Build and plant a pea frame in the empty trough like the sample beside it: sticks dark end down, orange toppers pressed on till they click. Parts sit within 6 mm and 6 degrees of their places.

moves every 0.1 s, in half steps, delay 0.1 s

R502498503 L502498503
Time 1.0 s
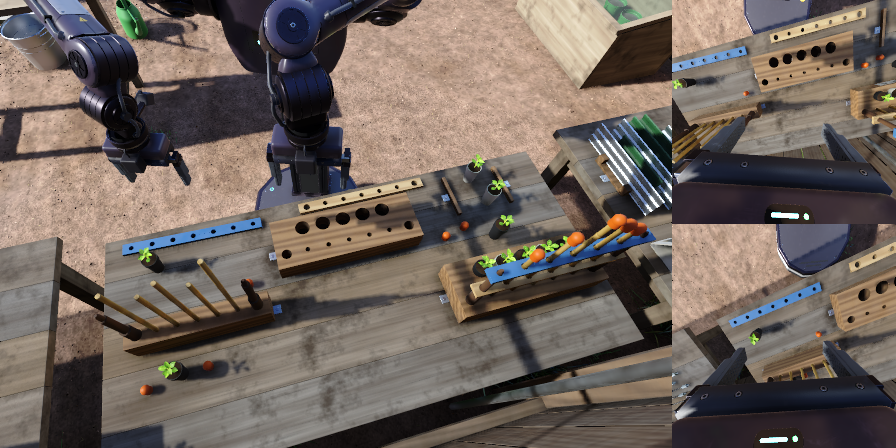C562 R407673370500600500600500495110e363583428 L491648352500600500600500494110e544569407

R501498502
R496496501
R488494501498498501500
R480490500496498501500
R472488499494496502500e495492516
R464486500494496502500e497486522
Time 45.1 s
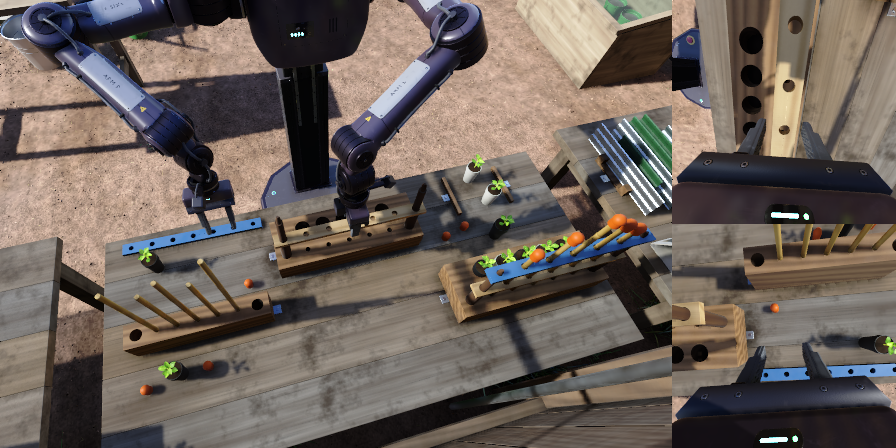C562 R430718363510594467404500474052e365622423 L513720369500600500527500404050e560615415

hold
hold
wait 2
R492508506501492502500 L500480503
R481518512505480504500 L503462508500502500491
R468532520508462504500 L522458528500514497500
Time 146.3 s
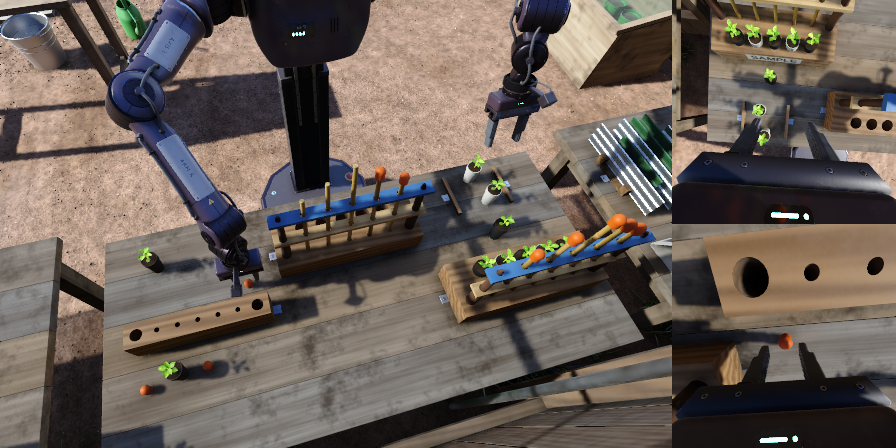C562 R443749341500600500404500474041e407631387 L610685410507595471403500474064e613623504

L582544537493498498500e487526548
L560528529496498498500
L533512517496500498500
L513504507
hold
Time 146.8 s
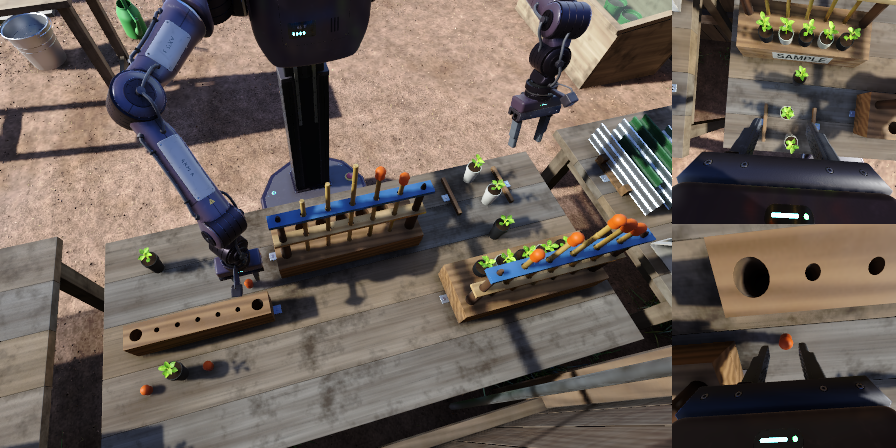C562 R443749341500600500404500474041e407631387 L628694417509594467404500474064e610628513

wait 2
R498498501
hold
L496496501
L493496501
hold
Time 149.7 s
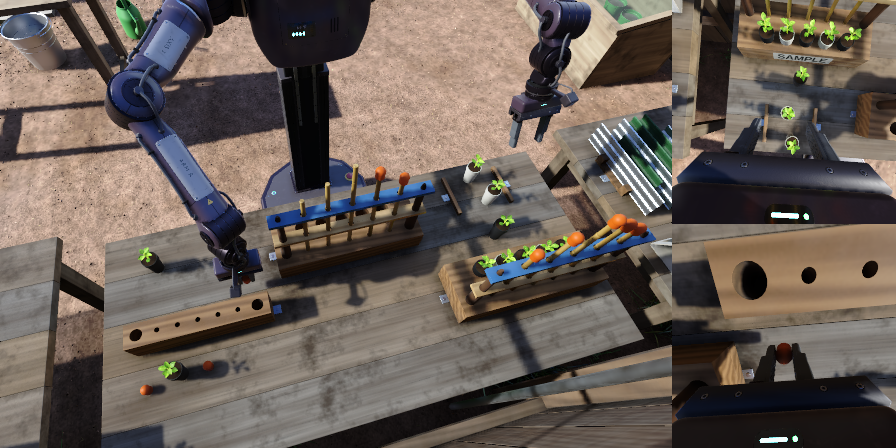C562 R442741341500600500404500474022e404627388 L627694417509594467404500474064e610628513

R512376509
R520376510
R525376513e493440508
R532378515e502442506
R539382518e511448504
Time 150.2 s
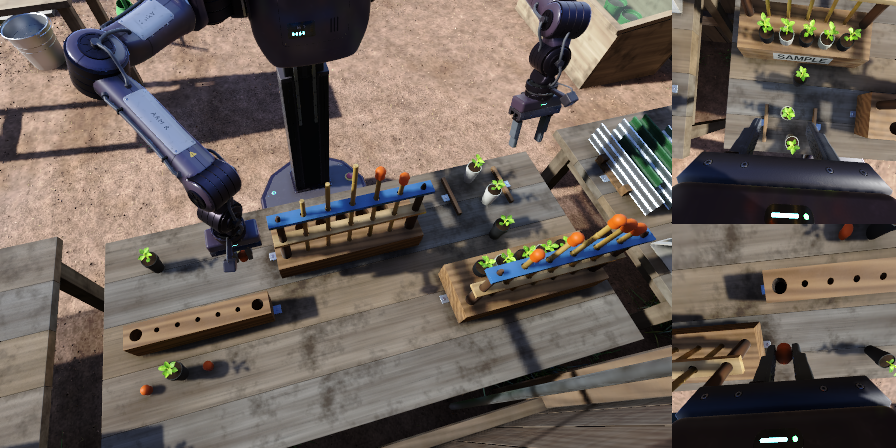C562 R449707343500600499404500474022e398610391 L627694417509594467404500474064e610628513

R547386522e522442503
R554388524e536424505
R561394526e547416509
R563398529e553420512
R567400531e558424516
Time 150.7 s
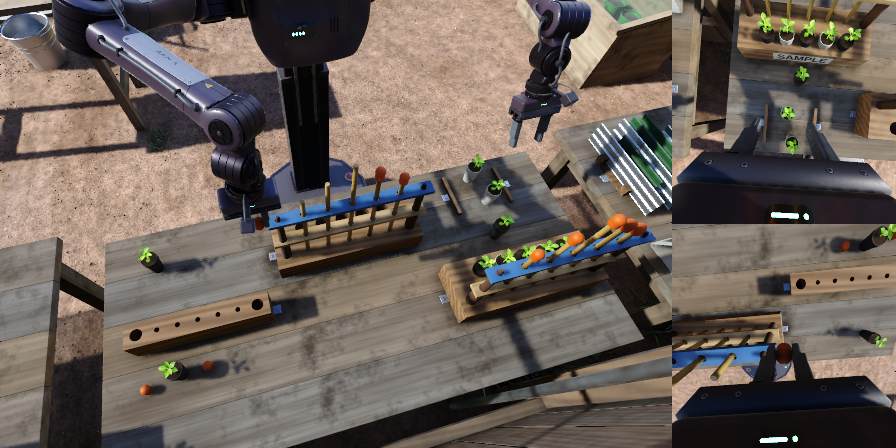C562 R465677350500600500404500474022e407590394 L627694417509594467404500474064e610628513

R573404532e566424522
R576410532e570432524
R580414534e575438531
R587418537e579448530
R591426538e584454533
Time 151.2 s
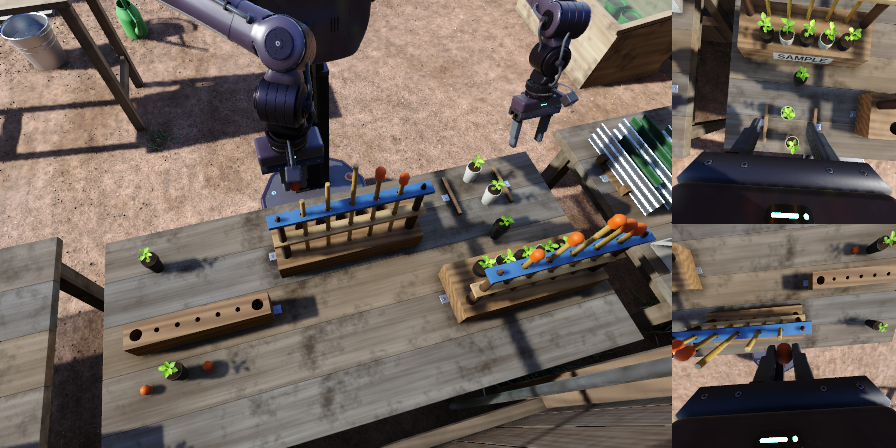C562 R487652359500600500404500474022e425571402 L627694417509594467404500474064e610628513

R598438541e589466530
R598456541e587484521
R581486536
R559512527
R529522515
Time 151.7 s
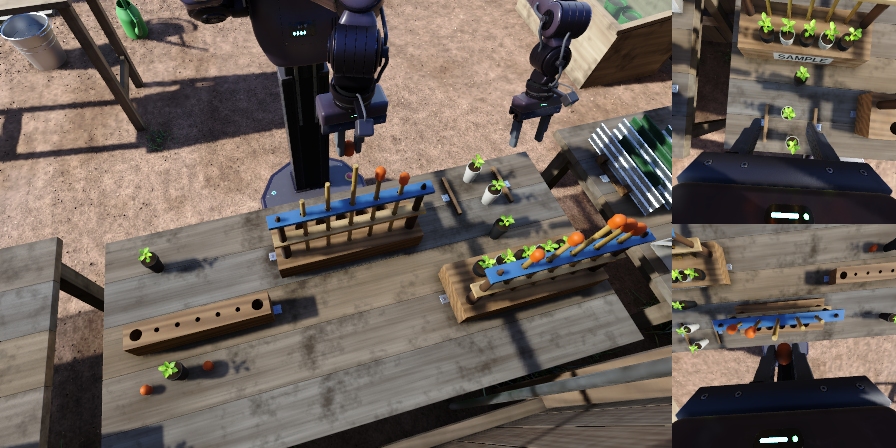C562 R511644369500600500404500474022e444567407 L628694417509594467404500473064e610628513

R506520505
R497512502
hold
hold
hold
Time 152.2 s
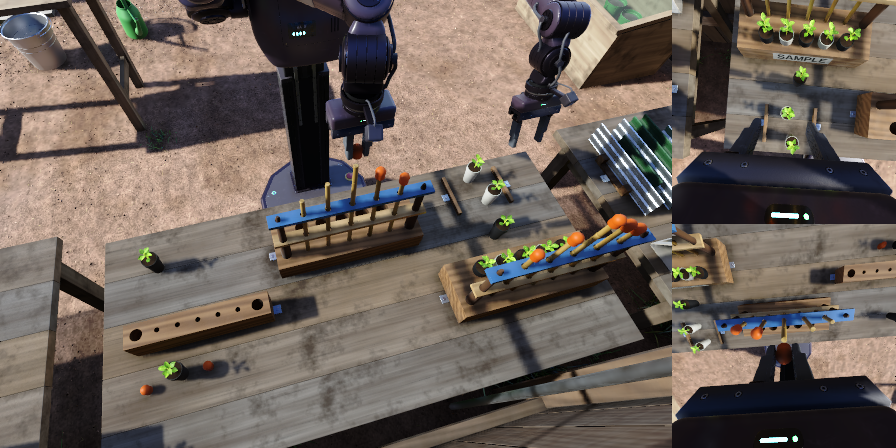C562 R513647369500600500404500474022e444569406 L627694417509594467404500474064e610628513

hold
hold
hold
hold
hold
R497512500
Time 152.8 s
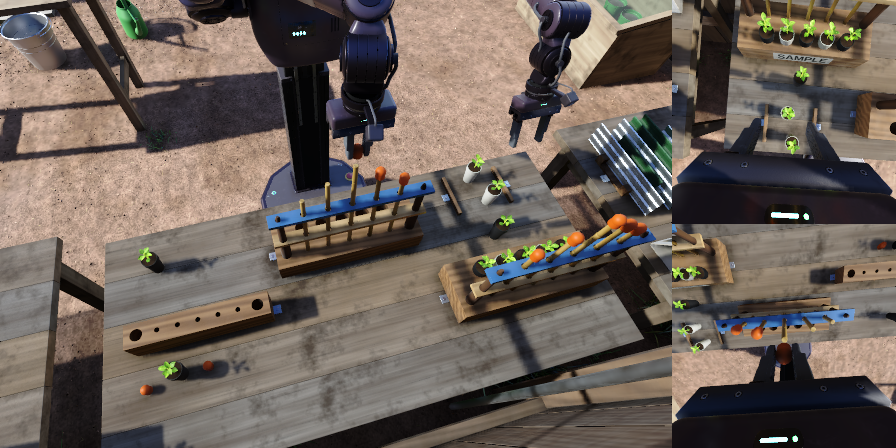C562 R513647369500600500404500474022e444569406 L627694417509594467404500474064e610628513

R496526495
R496532495
R497530500
R497522502
R495514504
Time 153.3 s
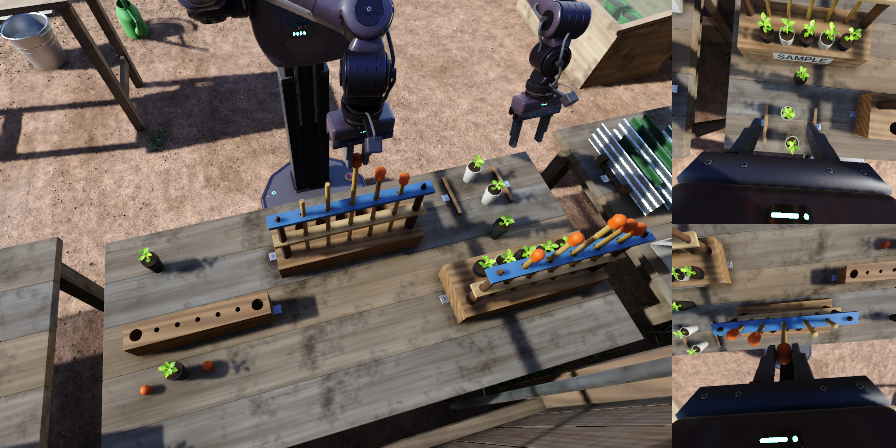C562 R513654368500600500404500474022e444572403 L627694417509594467404500474064e610628513

R497506502
hold
hold
hold
hold
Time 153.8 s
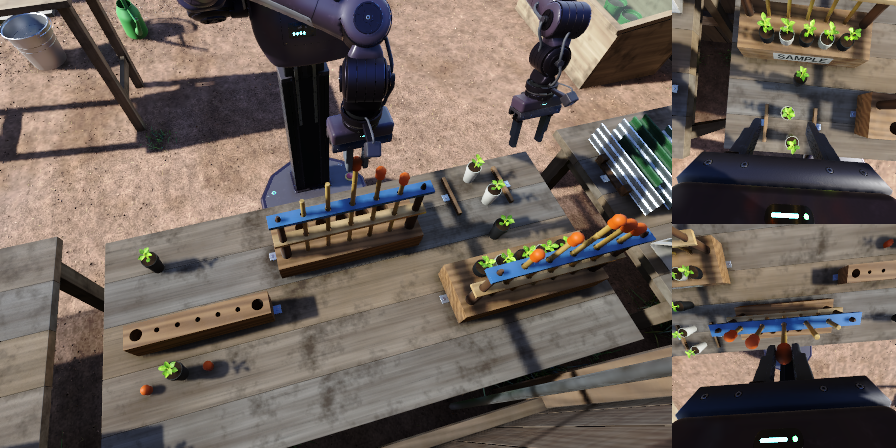C562 R513656368500600500404500474022e444573402 L627694417509594467404500474064e610628513

hold
R494500502
hold
hold
hold
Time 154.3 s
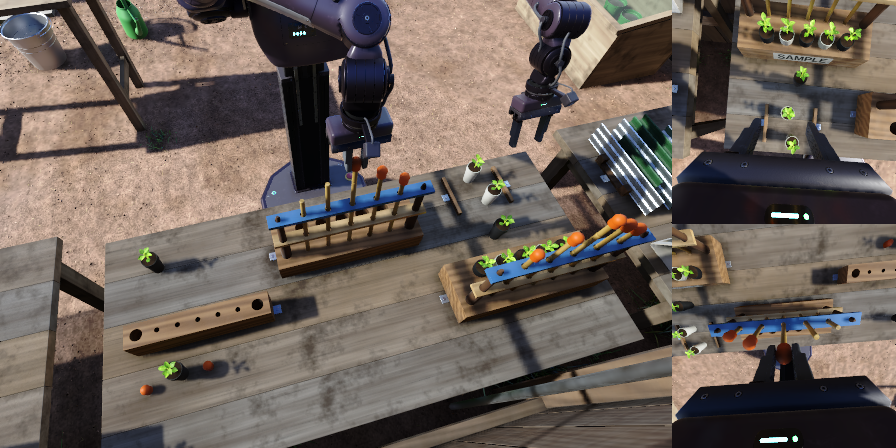C562 R512656368500600500404500474022e444573402 L627694417509594467404500474064e610628513

R497508502
R497518502
R497522502
R497522502
R495524504
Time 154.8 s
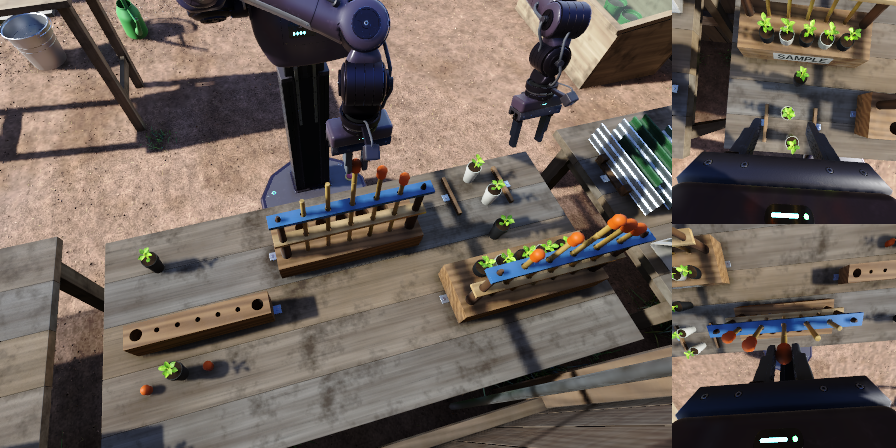C562 R512658368501600500403501474022e444573401 L627694417509594467404500474064e610628513

R496524501501500502500
hold
hold
hold
R494522502
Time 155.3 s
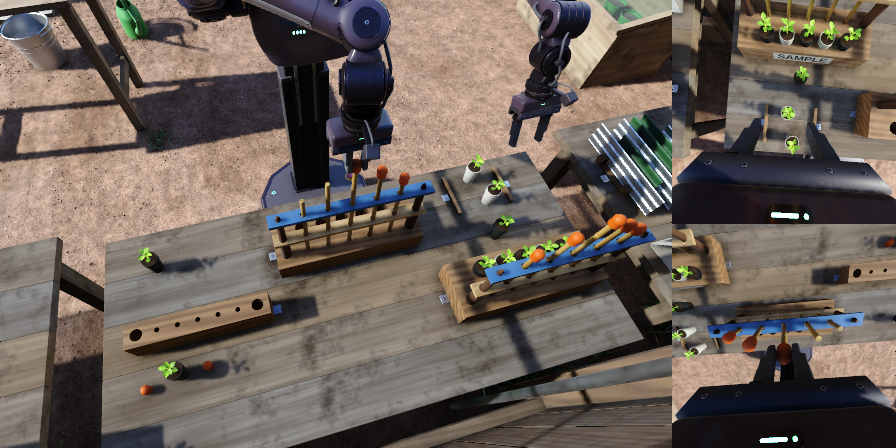C562 R513658368501600500403500474022e444574401 L627694417509594467404500474064e610627513

R495512504
R495502504501500502514
R497500502
hold
hold
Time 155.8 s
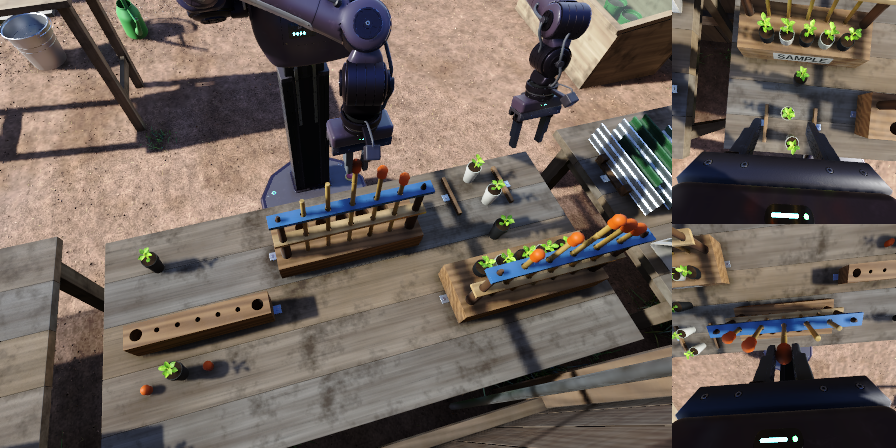C562 R513658368500600500403500474022e444573402 L627694417509594467404500474064e610628513

hold
R495498504
hold
hold
hold
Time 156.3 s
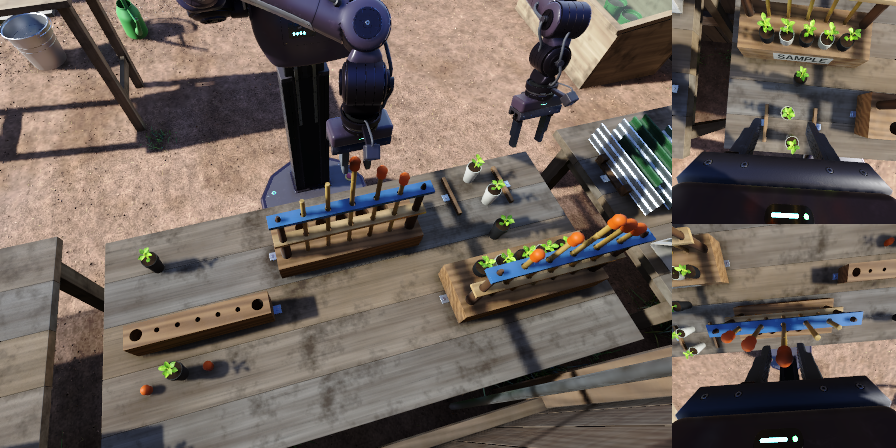C562 R512658368500600500403500474036e444573401 L627694417509594467404500474064e610628513

R497482502
R496462501
R482446493
R464444483
R433468466
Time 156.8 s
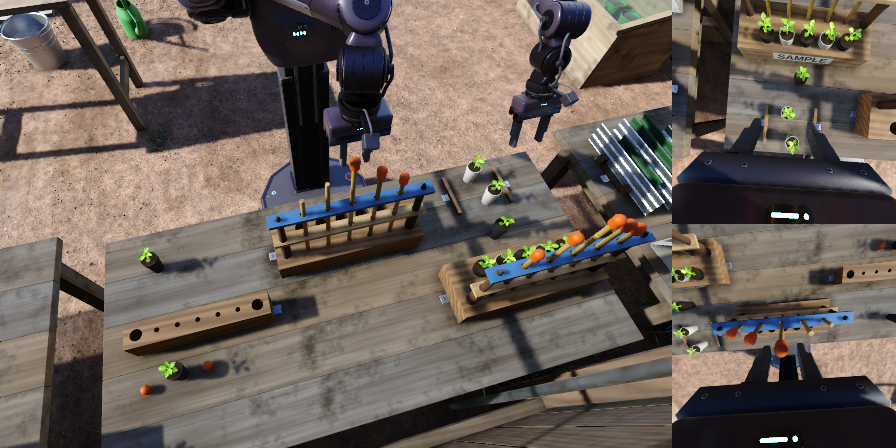C562 R509647366500600500403500474036e442569405 L627694417509594467404500474064e610628513

R409500452e453496498
R401528445e449508489
R407546448e452518481
R416562454e457526478
R422570459e459534473
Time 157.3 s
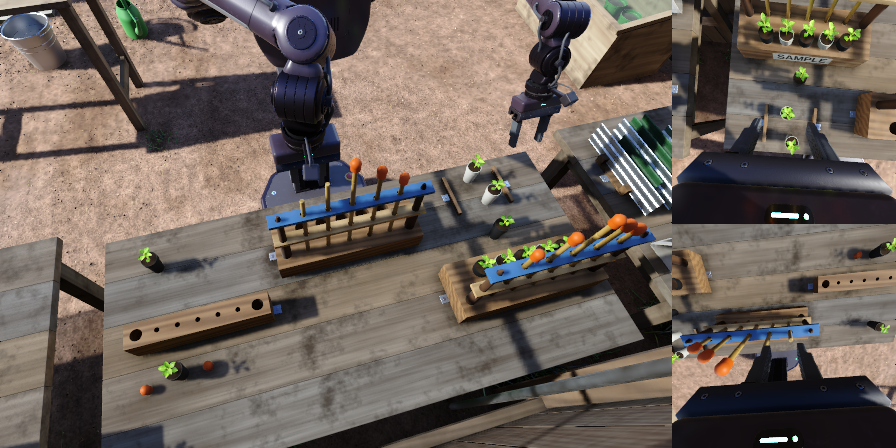C562 R485656352500600501403500474036e428572402 L627694417509594467404500474064e610628513

R428578462e457550465
R432582464e459560461
R437578468e467558467
R445568472e477546477
R461546479e485536484
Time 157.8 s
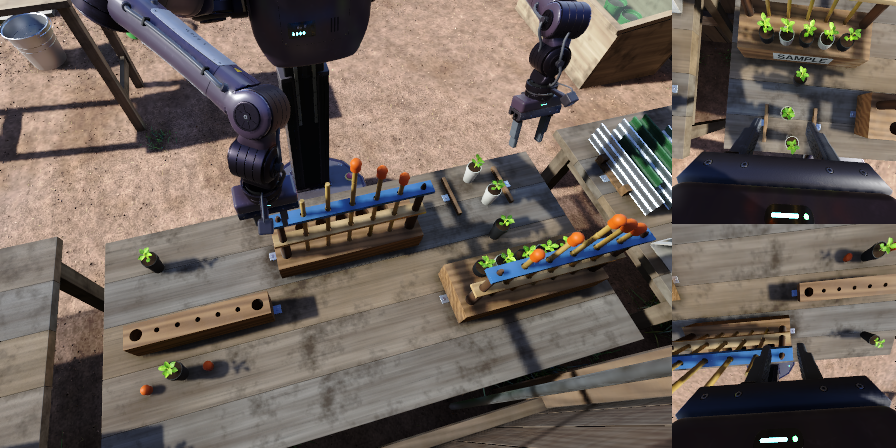C562 R467677342500600501403500474036e417585394 L627694417509594467404500474064e610628513

R475522487e489528489
R486508495e494518492
hold
R497498502
hold
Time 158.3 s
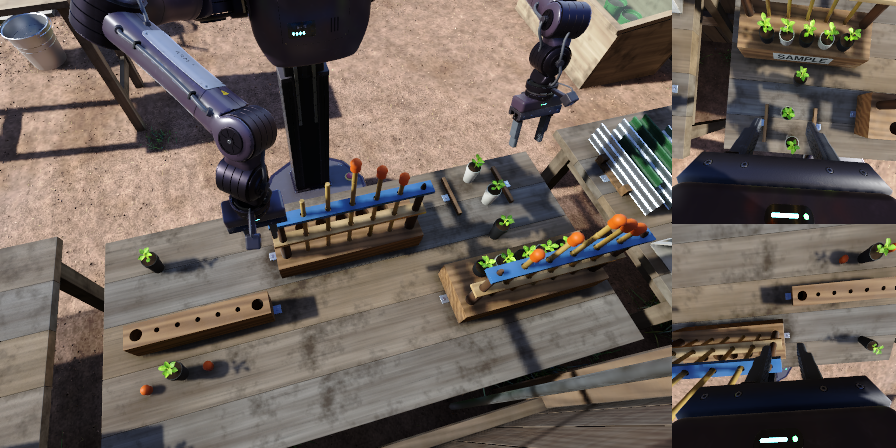C562 R464681340500600500403500474036e414589392 L627694417509594467404500474064e610628513

hold
hold
B502497500
B509488500
B517476500
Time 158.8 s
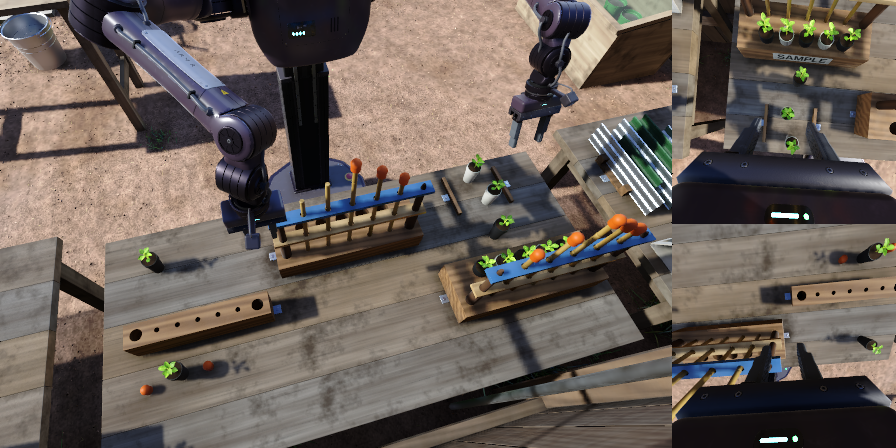C562 R464680339499600500403499474036e413589390 L626694416509594466404500473064e609628511

B525465500
B530458500
B534453499
B534452499
B532455500
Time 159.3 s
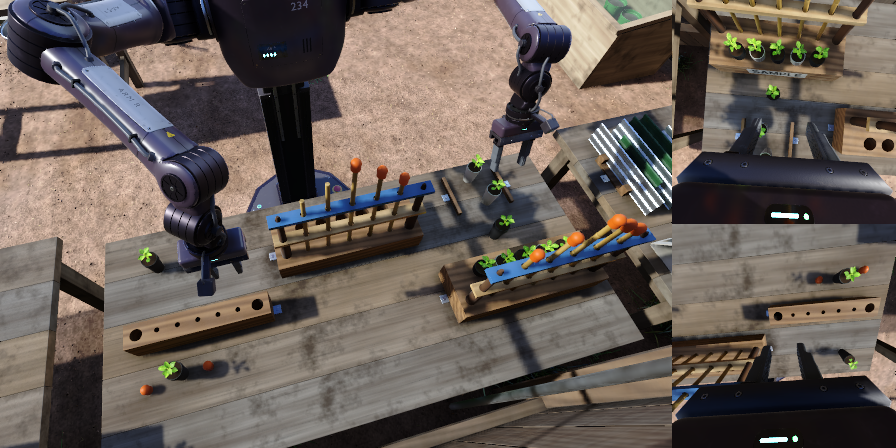C562 R444681315500600501403500474036e394589368 L607694392509594467403500474064e591628489

B528461501
B522470500
B515480500
B507491500
hold
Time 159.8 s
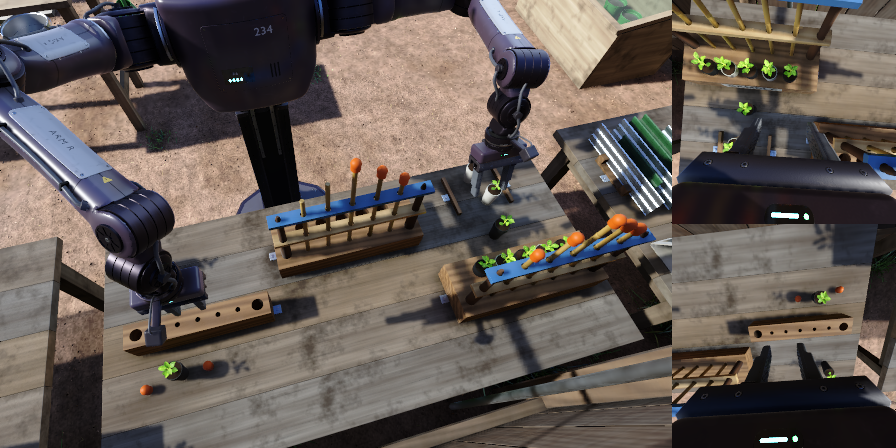C562 R432681301500600501403500474036e383589354 L595694378510594467404501474064e579628475

hold
hold
hold
hold
hold
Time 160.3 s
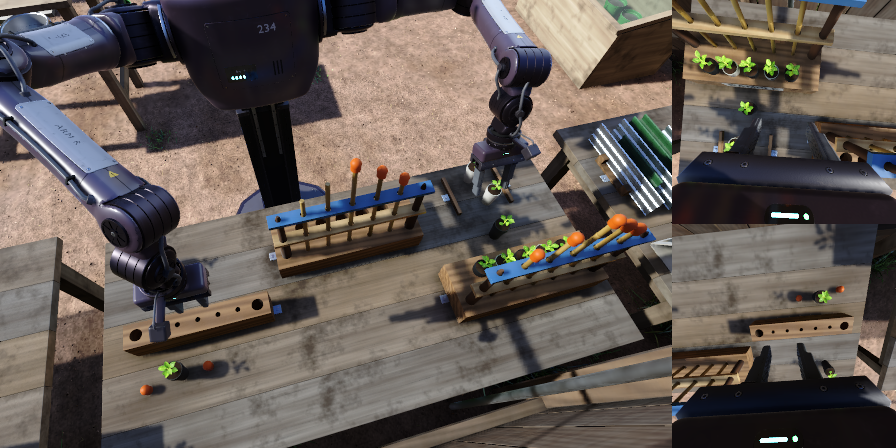C562 R434681302500600500403500474036e384589354 L597694379509594467404500474064e579628475

hold
hold
R498498504
R497506502e506510498 L498504501e502502493
R496522501e508524497 L497518500e502516493
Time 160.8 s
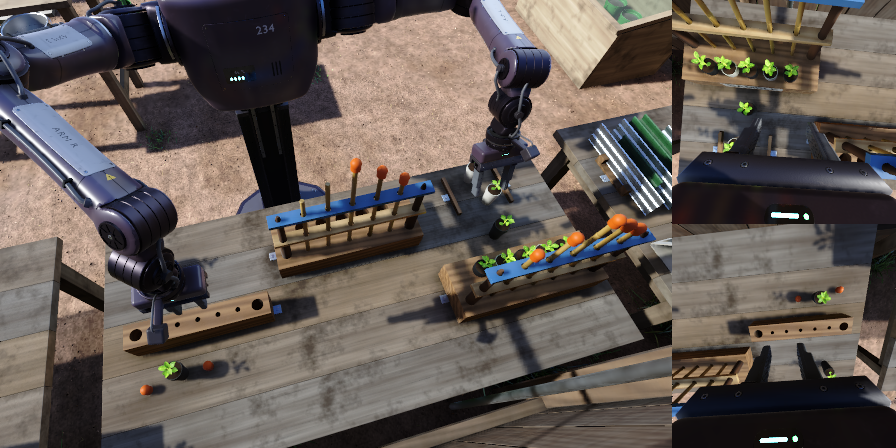C562 R434681302500600500403500474036e383590354 L597694379509594467404500474064e579628475

R497538500e508538497 L496536501e502532493
R498548501e506546495 L496546501e502540496
R497548502e505548496 L498548501e502538496
R497544502e505546496 L500544503e502538496
R497538502e506544498 L497538502e501538494
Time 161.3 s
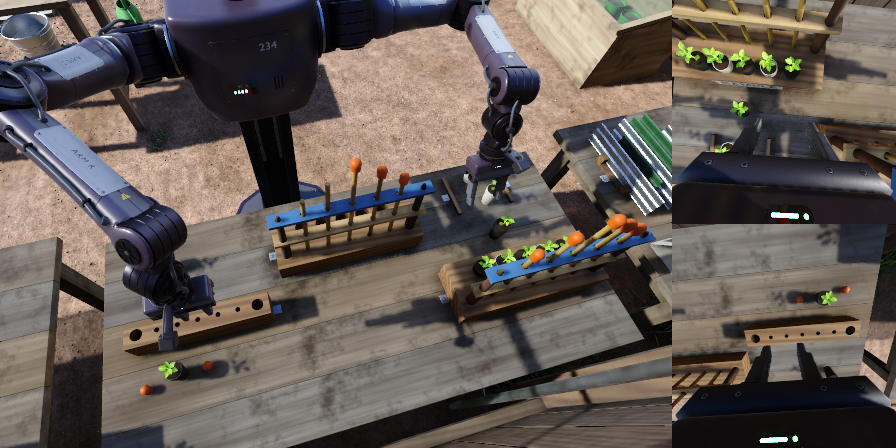C562 R433694302500600500403500474036e383601354 L596707379509594467404500474064e579639475

R498538504e506544498 L496536501e502538493
R498534501e506542498 L497534502e502540493
R498522501e507530499 L498518501e502532493
L498504501
hold
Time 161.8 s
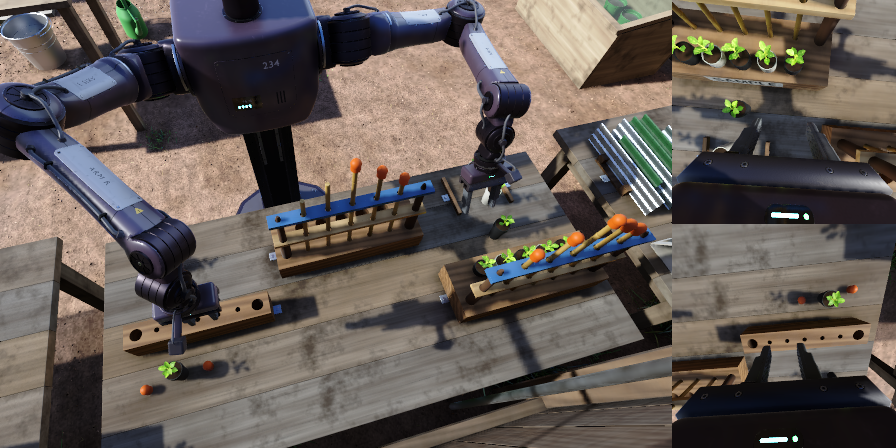C562 R434701302500600500403500474036e383609354 L596714379509594467404500474064e579648475

hold
hold
hold
R485510494499500498506
R469520486496500498500
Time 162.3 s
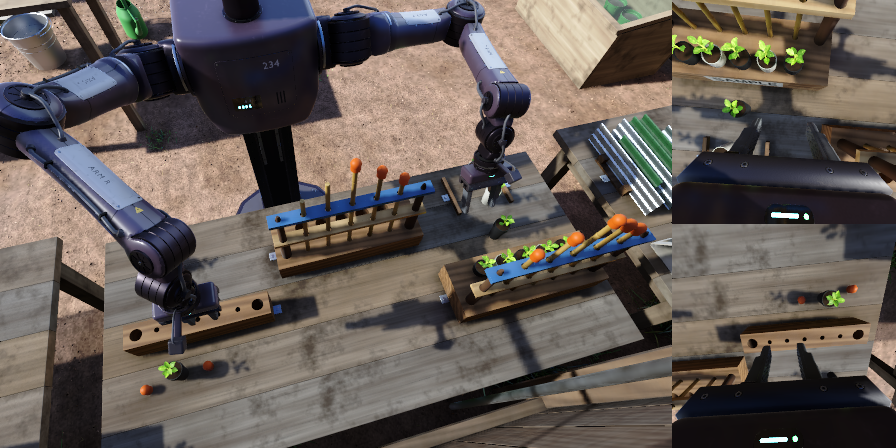C562 R433702301500600500403500474036e383610354 L596714379509594467404500474064e579648475

R444534473492500499500e465532497
R424542460488500497500e445552497
R410544453486500495500e438552505
R404540451484500495500e437550511
R405538452482500496500e437556516
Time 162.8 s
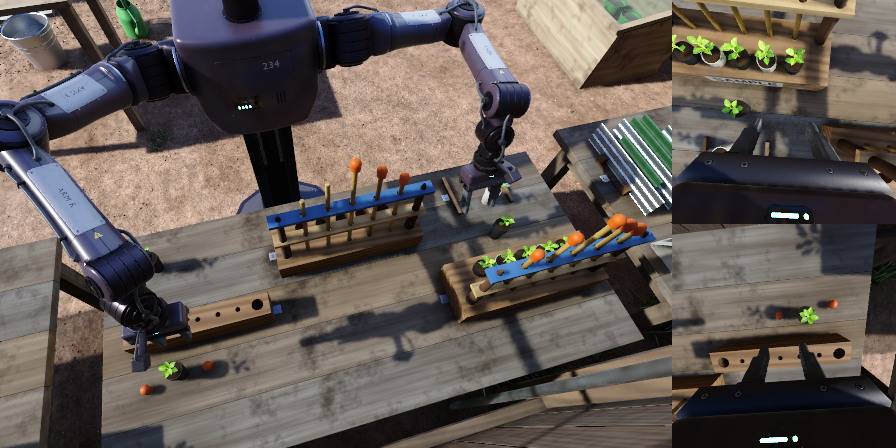C562 R412713290503599489403500474042e368621355 L596714379509594467404500474064e579648475

R405540452481500495500e444552519
R410550453481500495500e456540519
R419558454481500495500
R435576459482500496500
R453588466484500495500
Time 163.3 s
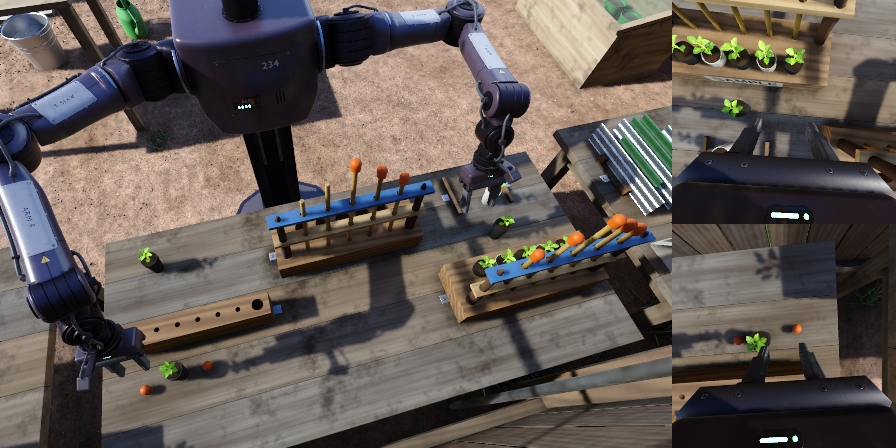C562 R389728277507596472403500474042e356633360 L596714379509594467404500474064e579648475

R475590474486500495500
R492582483490500497500
R503558490493500498500e514542492
R505534496494500499500
R501516502
